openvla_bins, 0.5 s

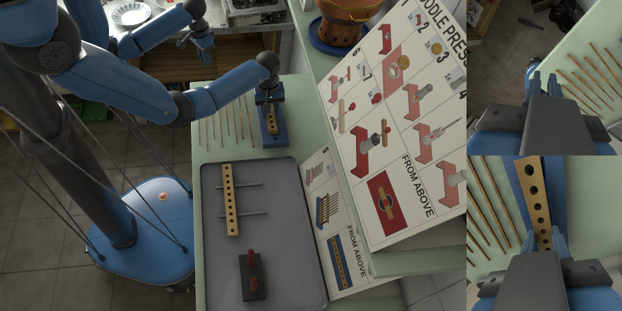R 127 -148 1191, 12 53 84, 99 -14 -6, 30. L -103 -358 1292, 9 51 85, 59 66 -46, 16. Base. Camera 978, -2 -56 -83

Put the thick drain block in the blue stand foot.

132 129 134 128 131 126 0 128 128 128 128 128 128 43 128 128 128
